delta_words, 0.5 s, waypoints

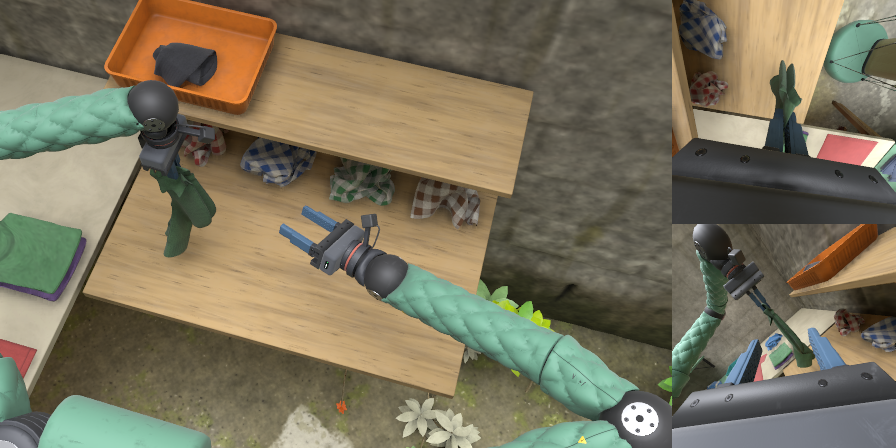R -67 1321 696, -82 2 58, 53 40 74, 65. L -311 1300 798, 0 100 -1, -31 -1 -95, 5. Base. Camera 1705, 0 89 46, 100 -1 0

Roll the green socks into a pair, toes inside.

R right 1 down 4 near 4 tipaway 4 ccw 2 tipright 4 close 1 L away 1 tipaway 0 close 1 B500500500
